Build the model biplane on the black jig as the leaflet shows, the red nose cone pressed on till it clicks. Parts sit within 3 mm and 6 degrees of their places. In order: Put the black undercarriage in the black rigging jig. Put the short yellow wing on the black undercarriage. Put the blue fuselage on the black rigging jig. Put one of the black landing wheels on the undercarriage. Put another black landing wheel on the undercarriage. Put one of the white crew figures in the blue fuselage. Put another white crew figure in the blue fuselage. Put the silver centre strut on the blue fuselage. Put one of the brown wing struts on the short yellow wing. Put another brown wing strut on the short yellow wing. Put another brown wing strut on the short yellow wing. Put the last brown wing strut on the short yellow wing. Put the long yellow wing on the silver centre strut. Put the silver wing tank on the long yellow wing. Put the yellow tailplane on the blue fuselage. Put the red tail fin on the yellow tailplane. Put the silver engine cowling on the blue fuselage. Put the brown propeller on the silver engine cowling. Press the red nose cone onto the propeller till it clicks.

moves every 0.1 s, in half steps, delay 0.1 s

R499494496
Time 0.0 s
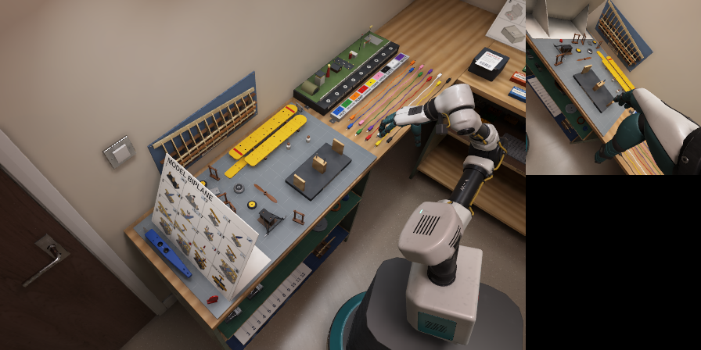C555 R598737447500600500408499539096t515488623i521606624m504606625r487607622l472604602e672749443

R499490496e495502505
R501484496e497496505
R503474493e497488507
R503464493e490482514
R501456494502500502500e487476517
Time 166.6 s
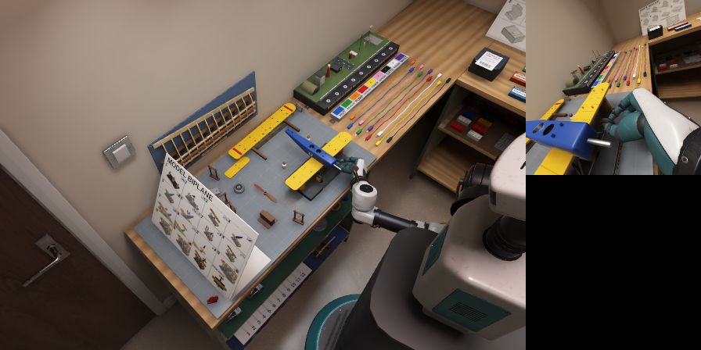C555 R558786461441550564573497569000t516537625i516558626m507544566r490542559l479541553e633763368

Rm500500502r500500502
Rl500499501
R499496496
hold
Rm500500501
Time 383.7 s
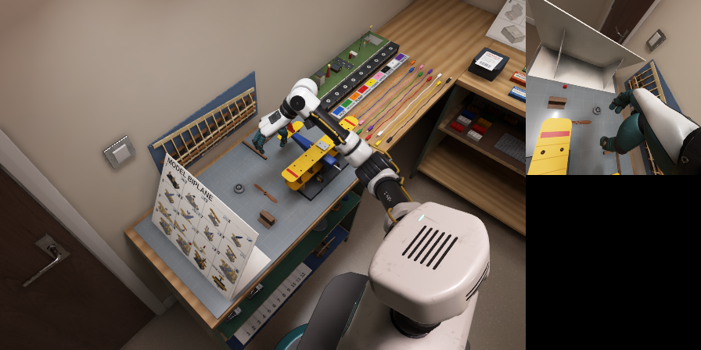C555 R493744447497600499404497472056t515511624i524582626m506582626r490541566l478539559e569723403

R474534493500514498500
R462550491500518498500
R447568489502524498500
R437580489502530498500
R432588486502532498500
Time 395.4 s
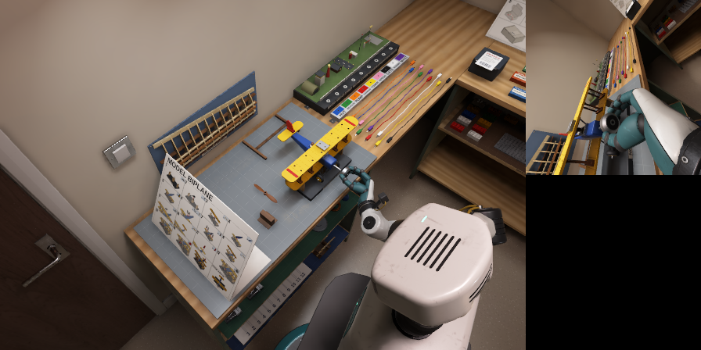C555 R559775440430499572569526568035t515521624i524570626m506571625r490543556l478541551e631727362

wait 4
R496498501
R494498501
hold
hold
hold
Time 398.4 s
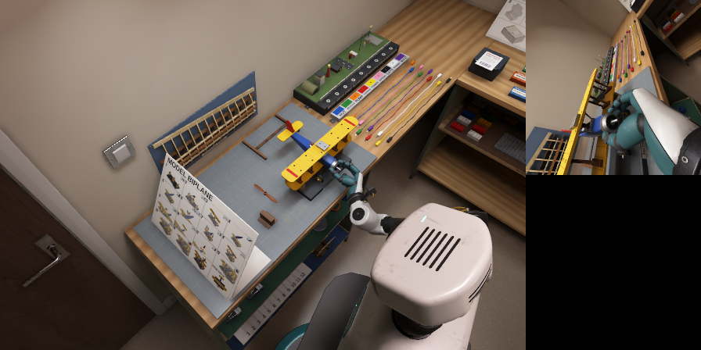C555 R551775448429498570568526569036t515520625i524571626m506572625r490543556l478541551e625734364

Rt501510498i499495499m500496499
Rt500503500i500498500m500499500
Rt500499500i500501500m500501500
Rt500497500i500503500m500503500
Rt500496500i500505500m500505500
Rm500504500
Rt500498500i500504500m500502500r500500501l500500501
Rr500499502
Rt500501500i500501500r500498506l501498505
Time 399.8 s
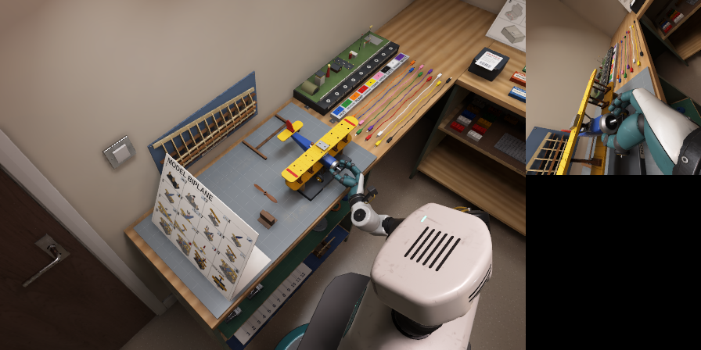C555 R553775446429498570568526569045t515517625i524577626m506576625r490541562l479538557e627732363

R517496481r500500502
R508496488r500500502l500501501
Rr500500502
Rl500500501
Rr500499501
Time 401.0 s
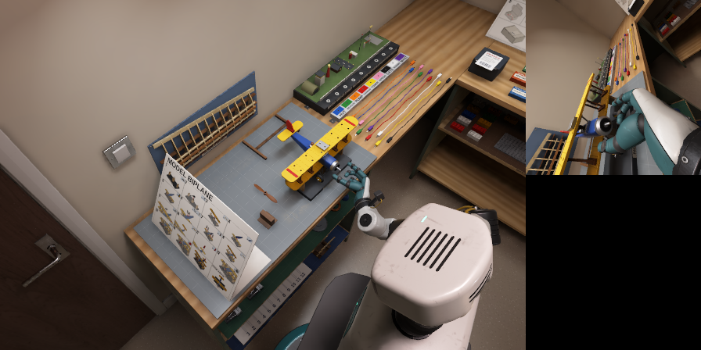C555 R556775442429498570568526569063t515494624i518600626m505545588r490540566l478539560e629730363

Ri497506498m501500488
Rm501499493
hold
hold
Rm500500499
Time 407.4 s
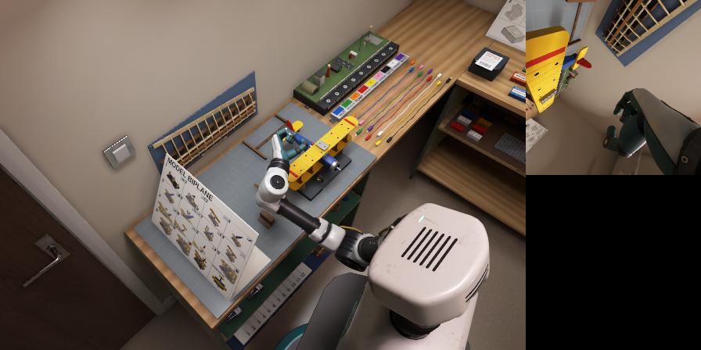C555 R517727445578493562439510578012t517528606i518566608m506543574r490540566l479539560e554758360

hold
hold
hold
R501496496
R503496495
hold
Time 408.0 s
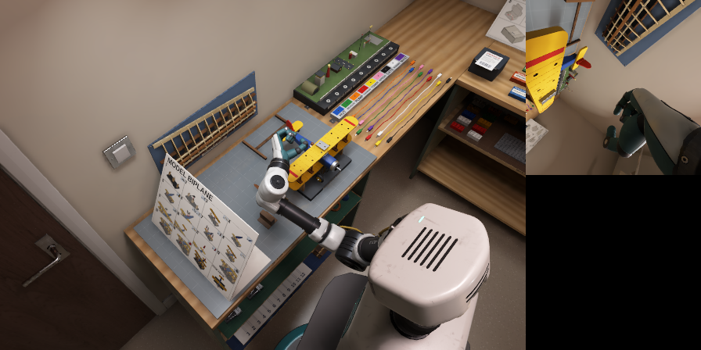C555 R517727445578492562439510578012t517528606i518566608m506543574r490540566l479539560e554759360

hold
hold
R487494508501500516500
R475494519504500532500
R468494526505500540500
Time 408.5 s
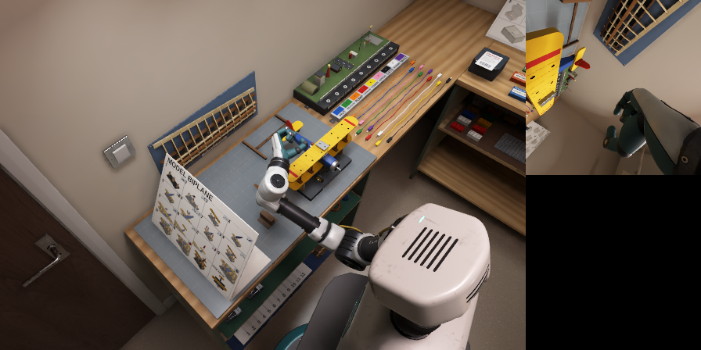C555 R516727447578500562438503578012t517528606i518566608m506543574r490540566l479539560e552757361

R469496528503502540500
R471496528504502542500
R473500527502502542500
R474504525502504542500
R476506525499504541500
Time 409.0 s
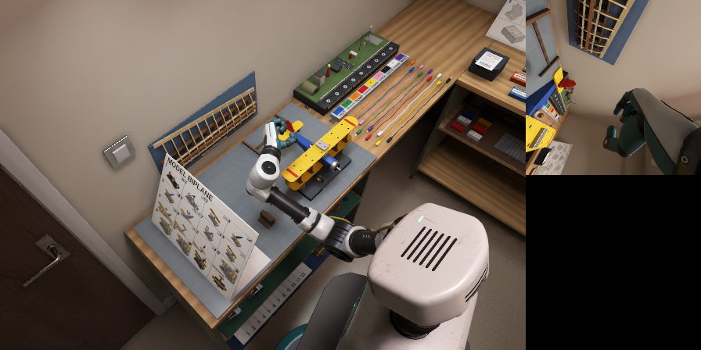C555 R508728454575526561443480579012t517528606i518566608m506543574r490540566l479539560e544753366

R476510525499506541500
R478512524499506541500
R480516522497508541500
R481518518497510541500
R481524516495512540500
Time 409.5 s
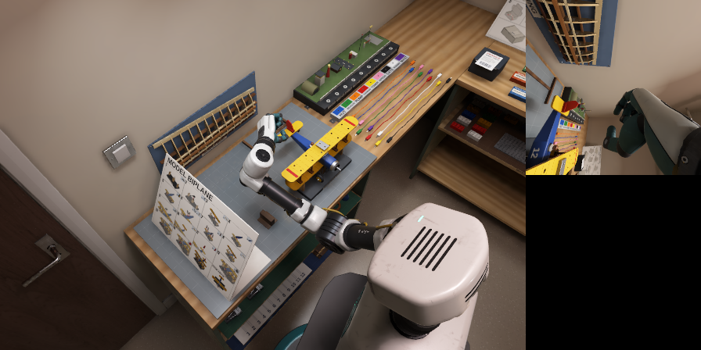C555 R502734461565552555458464583012t517528606i518566608m506543574r490540566l479539560e539749370

R482526513495512540500
R484530511493512538500
R485534507493514538500
R485538505493516538500
R486540501492518536500
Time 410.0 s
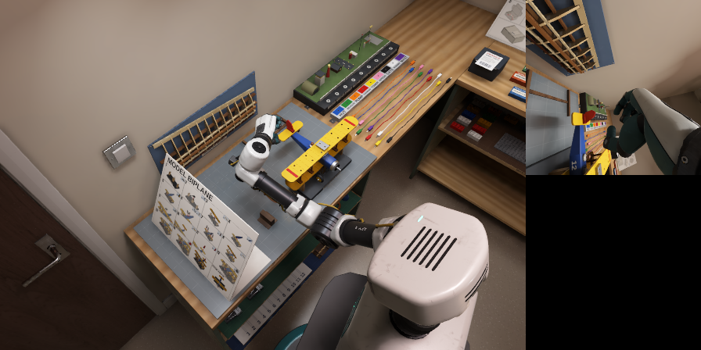C555 R497743463550574545481459589012t517528606i518566608m506543574r490540566l479539560e535746373

R485544497492520536500
R486546492490522534500
R488548488490524534500
R487550484490524532500
R488556480489524530500
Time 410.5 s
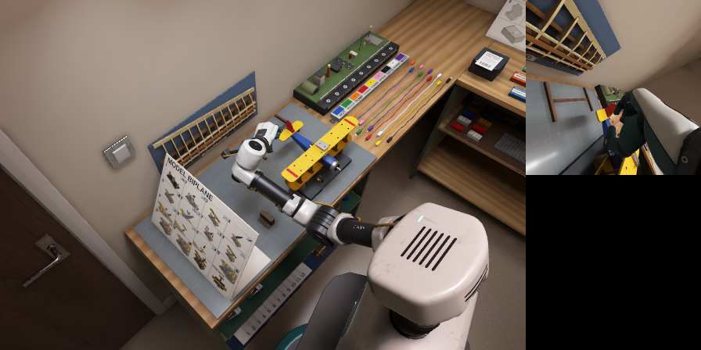C555 R493756462533589530509465593012t517528606i518566608m506543574r490540566l479539560e533744373

R489556476489526528500
R490558469489528528500
R490558465489530527500
R490562459488532525500
R492562455488532523500
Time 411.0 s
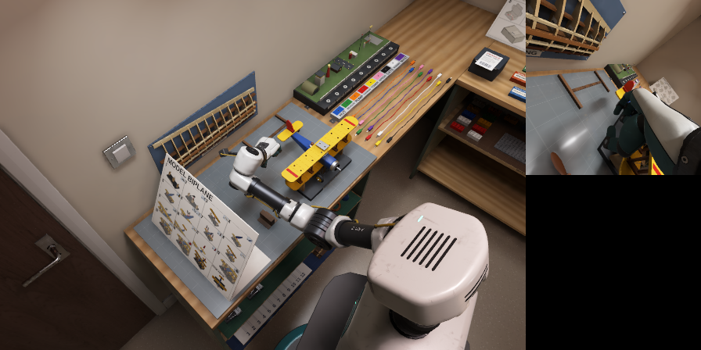C555 R489772454517597515538480590012t517528606i518566608m506543574r490540566l479539560e530745370

R493564449490532522500
R494562446489534520500
R493562442489534516500
R493560442488532514500
R495554452492526510500
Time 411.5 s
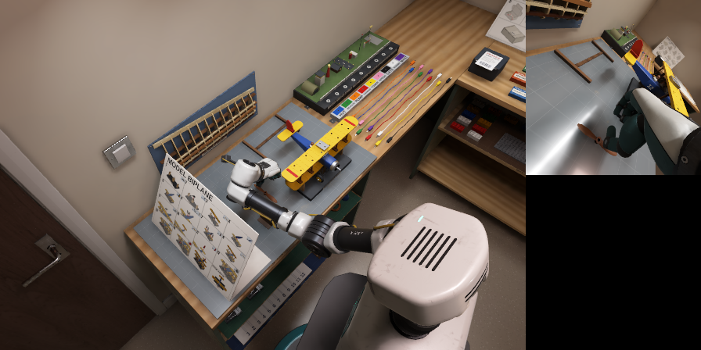C555 R487789441503600503564496577012t517528606i518566608m506543574r490540566l479539560e529747365

R498544466495518507500
R501530484
R501518492498502500500
hold
R500498498
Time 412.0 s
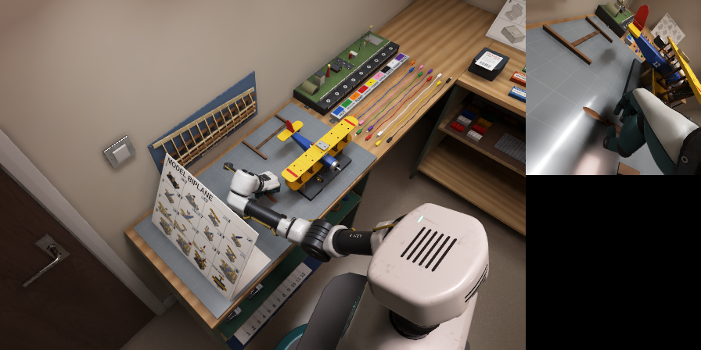C555 R487796437500600500570500571012t517528606i518566608m506543574r490540566l479539560e528747363

hold
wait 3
R500504500
R498510500500500502500
R498518500
R500520498
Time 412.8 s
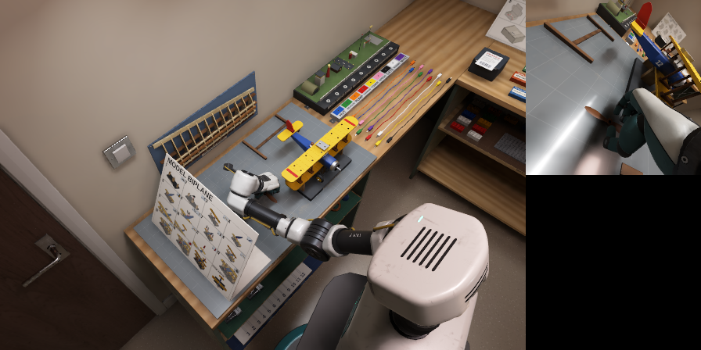C555 R486799437500600500570500572012t517528606i518566608m506543574r490540566l479539560e528747363

R500520498
R500514498
hold
hold
hold
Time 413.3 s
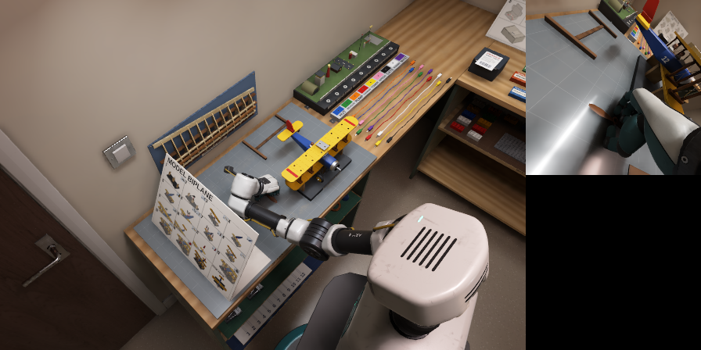C555 R486802437500600500570500572012t517528606i518566607m506543574r490540566l479539560e527746364

Rt500505500i500496501
hold
Ri500496501
Ri501495500
Ri501495500
Rt501498500i501495500
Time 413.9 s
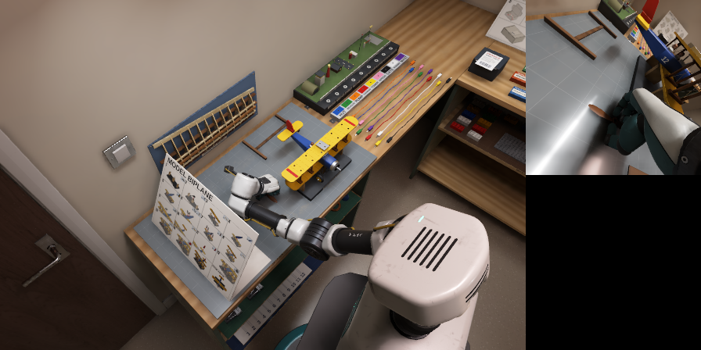C555 R486802438500600500570500571005t517533606i518562608m506543574r490540566l479539560e527746364

Rt500496500i500495500
Ri500495500
Rt500498500i500495500
Ri501495500
Ri501495500
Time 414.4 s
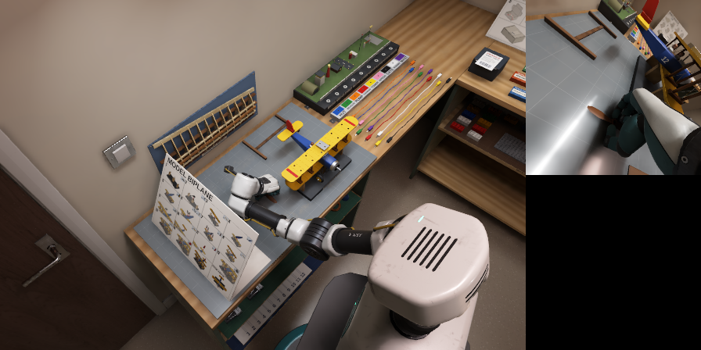C555 R486802438500600500570500571006t517529606i518556608m506543574r490540566l479539560e527746364

Rt500501500i500499500
Rt500504499i500498498m500500499r500500499l500500499
R499500496500500500500t500506498i500497497m500500497r500500497l500500497
Rl501500497
R501500496i501494498m500500497r500500497
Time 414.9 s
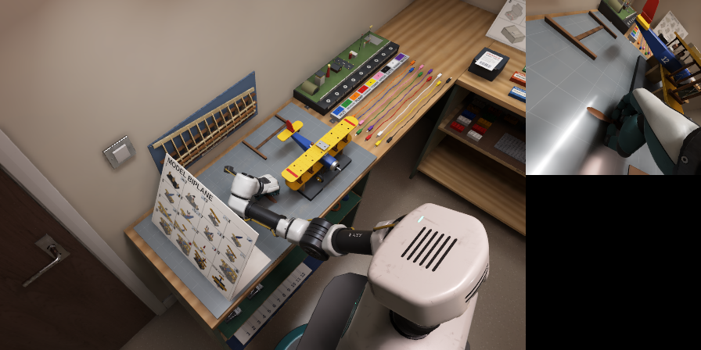C555 R486802437500600500570500572003t518532607i519556608m506543572r490540564l479539558e527746364

Rm500500497r500500497l501501497
Rm500500497
Rm500500497r500500497
Rm500500497r500500497l500500498
R504496497
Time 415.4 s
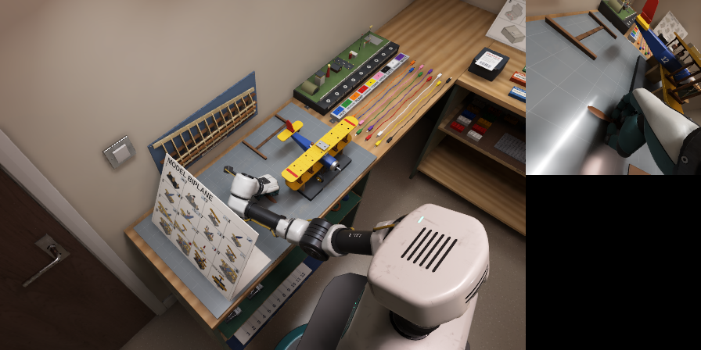C555 R486802437500600500570500572003t518532607i518556609m507543568r490540560l479540555e527746364

R504490497m500500497r500501497l500500498
R504476499
R503458504502498498500
R507438517501494494500i501493496m500501498r500501499l500501499
R514426532502488487500
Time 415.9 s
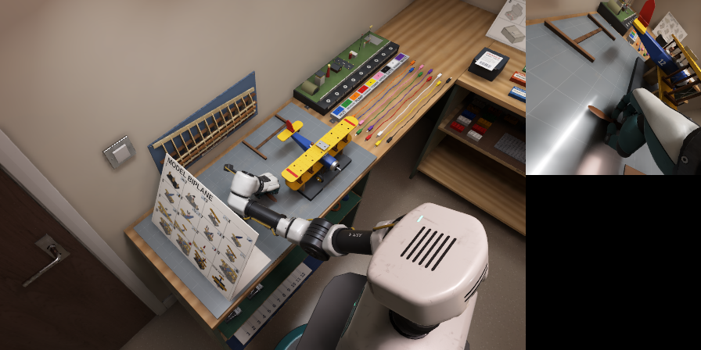C555 R486797438501600500569499572003t518532607i518556609m507544564r490541557l479540552e528746364

R523414549500482480500
R533412557499478474500m500501499r499501499l500501499
R540408562498478470500
R543408559498478468500
R547406554498478468500
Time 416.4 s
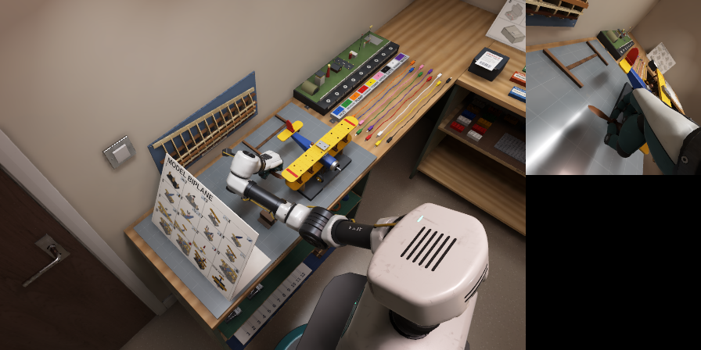C555 R494777451520598502556487582004t518532607i518556609m507545562r490542556l478542551e528740374

R552406549498478466500
R555406543497480464500
R556406537497482464500
R559406532495484462500
R560408526495484462500
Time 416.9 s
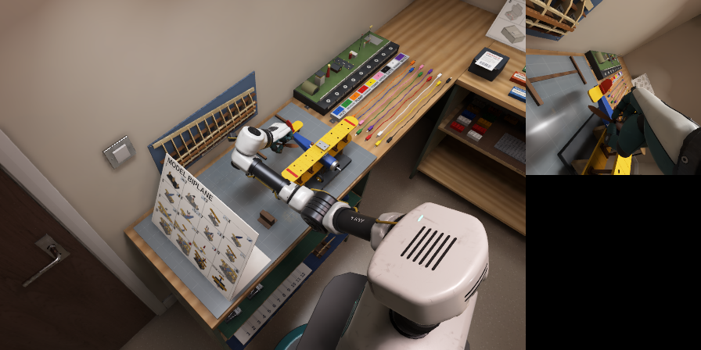C555 R508754463547588505535476590004t518532607i518556609m507545562r490542556l478542551e531735382

R561408519495486460500
R561410513493488461500
R560412505493490461500
R559412499493490461500
R558416493492492459500
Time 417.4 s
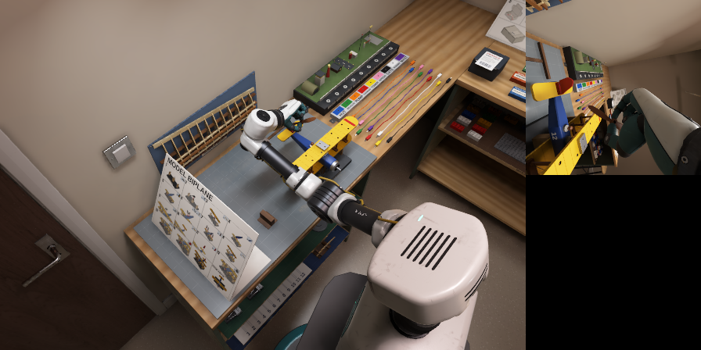C555 R524732468573568507517472595004t518532607i518556609m507545562r490542556l478542551e536734388

R555420488490494459500
R554422482490496459500
R551426476490498459500
R548428473488500459500
R545432469488500459500
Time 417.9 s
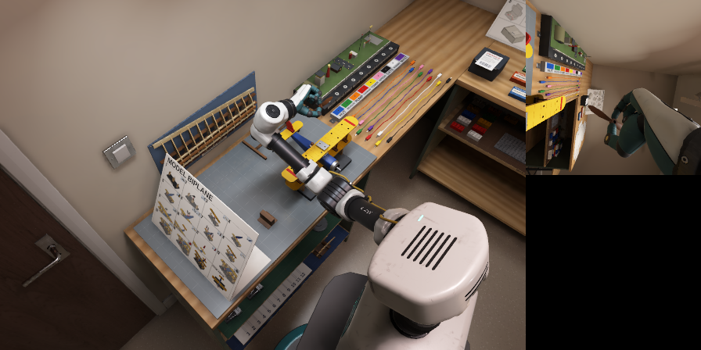C555 R538712465591540506504476597004t518532607i518556609m507545562r490542556l478542551e544734391

R540434464488502459500
R539438460488502457500
R535442457486504460500
R530448456486506460500
R528450454487508462500
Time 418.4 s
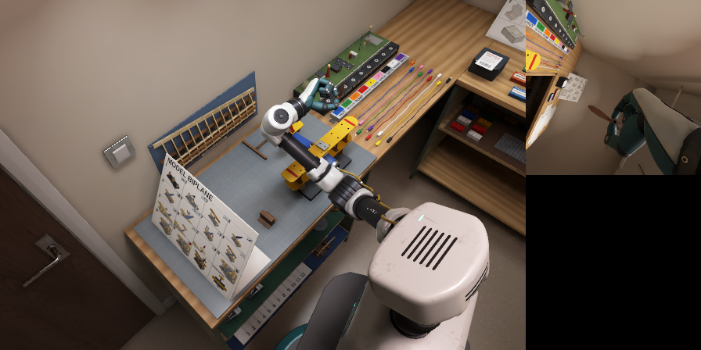C555 R548697456600508502499486599004t518532607i518556609m507545562r490542556l478542551e552736392

R526454453487508462500
R522456451485508462500
R519460450485510460500
R515464450485512462500
R512470453485514464500
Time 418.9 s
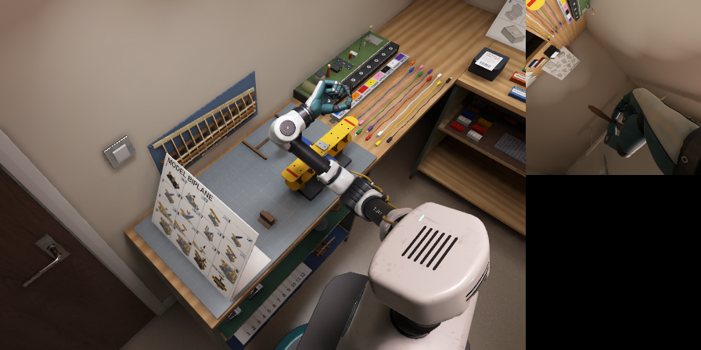C555 R553685445597474496503498600004t518532607i518556609m507545562r490542556l478542551e561738392

R510474453485514464500
R508476454485514462500
R504480457483514464500
R501482459484516466500
R499486462484518466500
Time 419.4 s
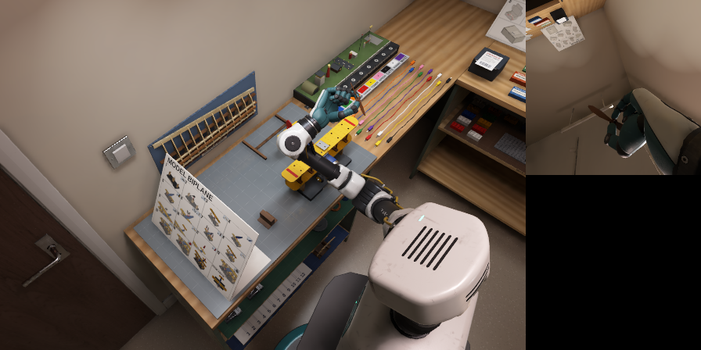C555 R555679434584446491516509598004t518532607i518556609m507545562r490542556l478542551e570740390

R497488464484518466500
R496492468484518466500
R495494470486518466500
R491498473486520466500
R490500477486520470500
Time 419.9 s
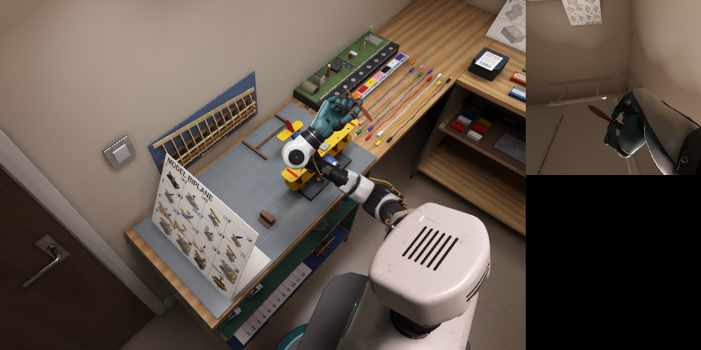C555 R553677426563423489534514593004t518532607i518556609m507545562r490542556l478542551e578741389

R493500485490514479500t499502498i502493495r500501500
hold
hold
R498498498
hold
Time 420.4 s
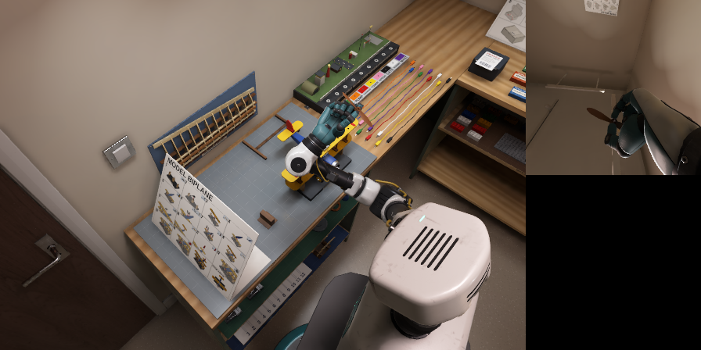C555 R552677424552415489543515589004t517532607i519556609m507545562r490543556l478542551e580742388

R495498495497504494500
R492500489490512481500
R489506486487518472500
R487510486486522468500
R486512488486522468500
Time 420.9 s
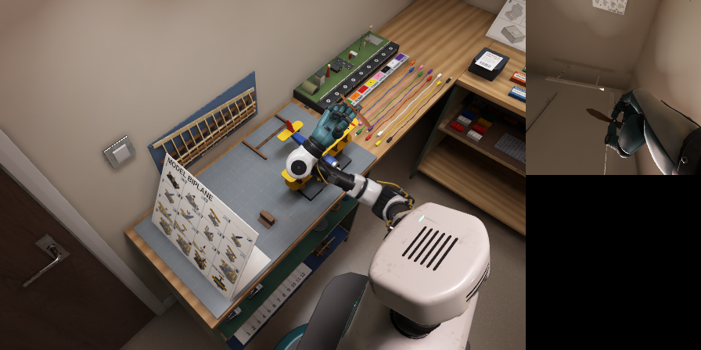C555 R550678423540409491552514584004t517532607i519556609m507545562r490543556l478542551e584742387

R482514491486524468500
R482516493486524468500
R483518497486524470500
R484522499488524468500
R482526501488524468500
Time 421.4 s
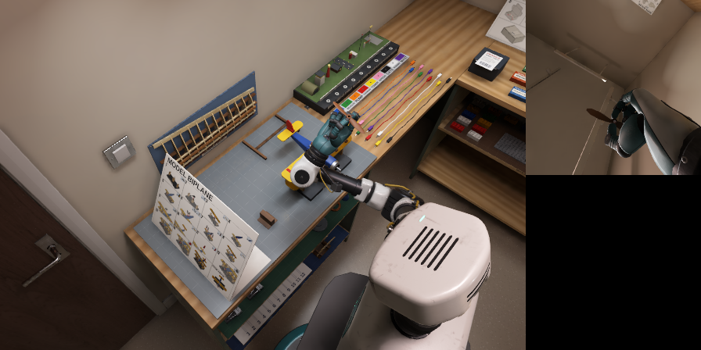C555 R545682422513401497571507570004t517532607i519556609m507545562r490543556l478542551e590742385

R482528503488524468500
R483528505488524470500
R483532505490524469500
R483534507490524467500
R485536509490524467500
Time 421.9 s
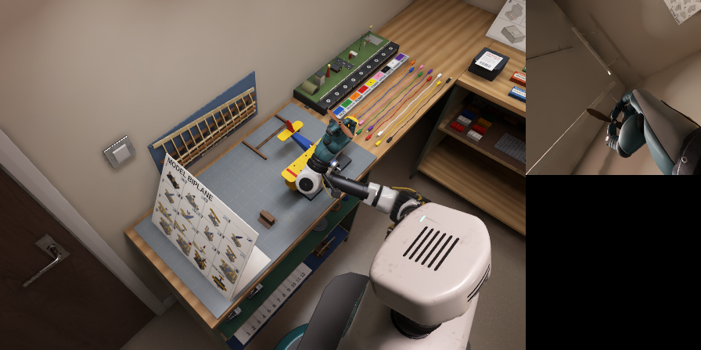C555 R540690424486401507584492554004t517532607i519556609m507545562r490543556l478542551e595742383

R488540510492524467500
R488542510492524467500
R488546512492524467500
R490546512492524467500
R492550514492522467500
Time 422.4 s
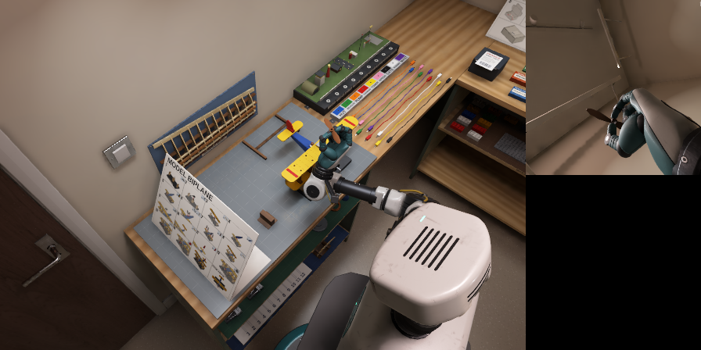C555 R536701427462410519588471537004t517532607i519556609m507545562r490543556l478542551e600741380

R494550513494522467500
R499554514494522467500
R501556514495522464500
R503558514493522465500
R505558513495522464500
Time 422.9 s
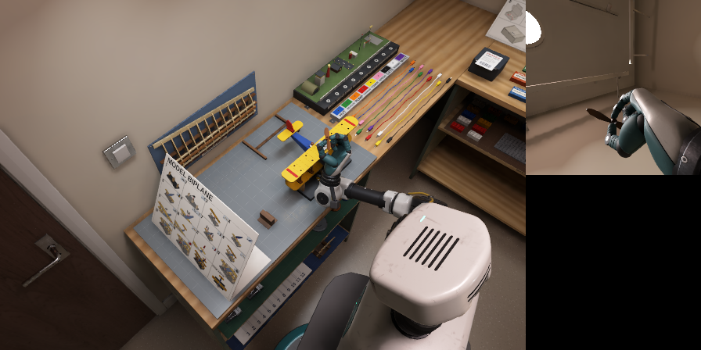C555 R535716432442425533582447523004t517532607i519556609m507545562r490543556l478542551e605740378

R506560513496522466500t501502498i500493496
R510562512495522464500
R512564512495522464500
R516564511497520464500
R520566511497520464500
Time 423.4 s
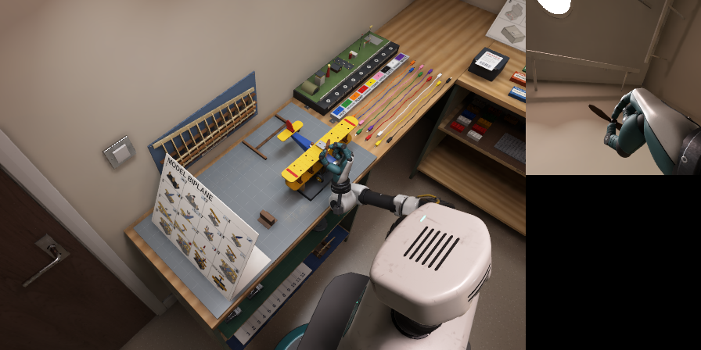C555 R537733436431446547566426511004t518532607i518556609m507545562r490543556l478542551e609739376

R524568510497518462500
R526568509497518462500
R530568509497518462500
R534568506497518462500
R537568503499516462500
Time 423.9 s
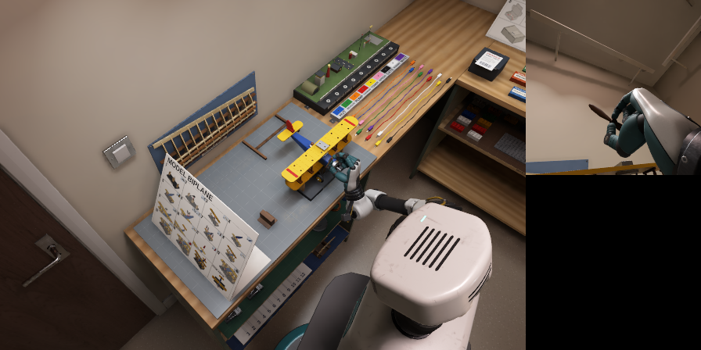C555 R544751439426470560541409504004t518532607i518556609m507545562r490543556l478542551e613738373

R541568503499516462500
R543566502499516462500
R545564502497514462500
R537554503498512468500
R522540508500508476500
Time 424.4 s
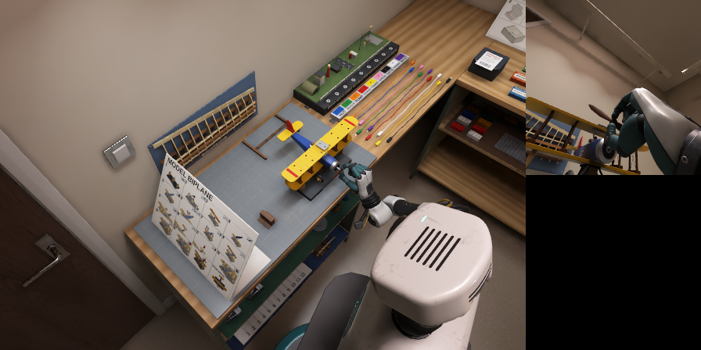C555 R555769441428494569510400502004t518532607i518556609m507545562r490543556l478542551e617737371

R506524511499506484500
R494510513
R492500510
R492496503
hold
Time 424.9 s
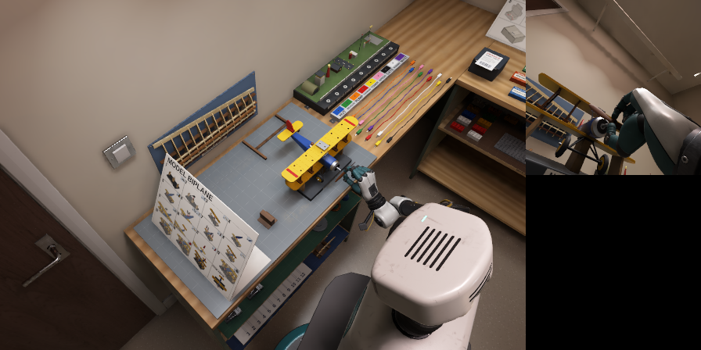C555 R556774443430501572501400502004t518532607i518556609m507545562r490543556l478542551e616737371

hold
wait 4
R496498501t498502498
R494498501
hold
R496496499
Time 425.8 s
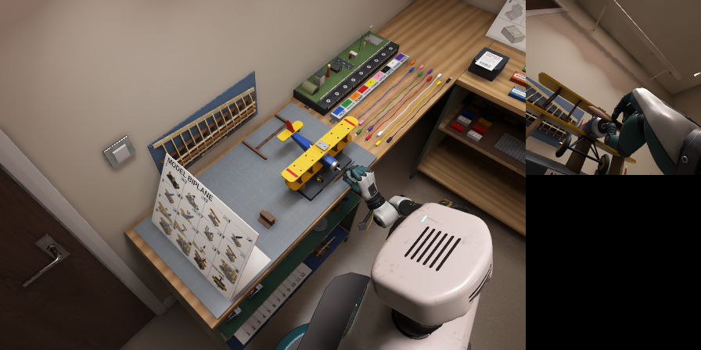C555 R556774444430501572501400502004t517532607i518556609m507545562r490543556l478542551e616738372

hold
hold
R494498499505498503500
R490502500507496507500
R488502502
R489498504
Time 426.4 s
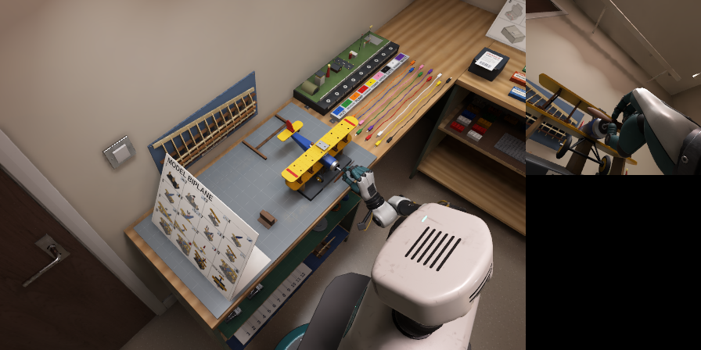C555 R555775444429497571504400499004t517532607i518556609m507545562r490543556l478542551e612740372

R491496504
R492496503
R492498503
R492498503
R492496503
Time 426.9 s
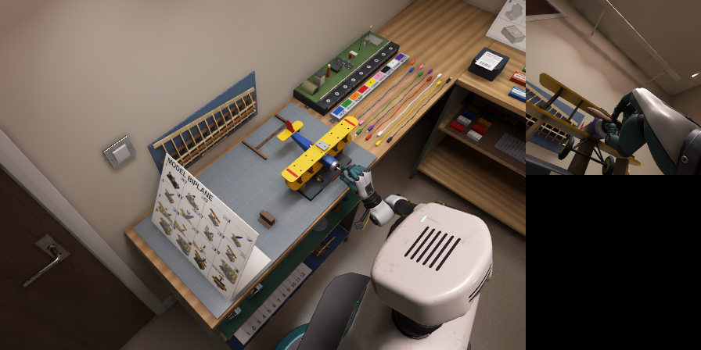C555 R554775445429496571504400499004t517532607i518556609m507545562r490543556l478542551e611741372

R493496505
R494496503
hold
hold
R494496501
R489496506
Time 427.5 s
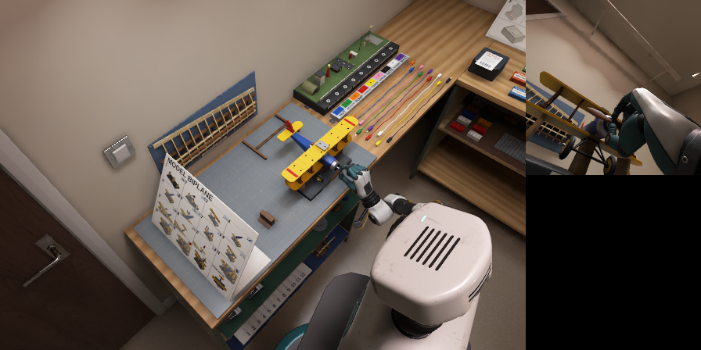C555 R553775446429497571504400499004t517532607i518556609m507545562r490543556l478542551e610741373

R486496511
R486498511
R489498506
R492498503
hold
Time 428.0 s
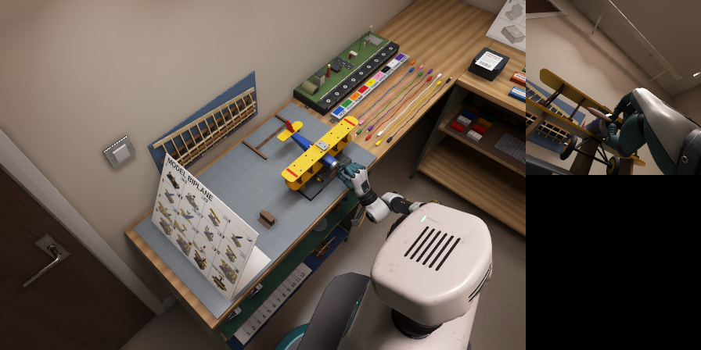C555 R551775448429496571504400499004t517532607i518556609m507545562r490543556l478542551e608742374

R496496501
hold
hold
Rt500502499i501494497
Rt500501500i500498499
Rt500499500i500501500
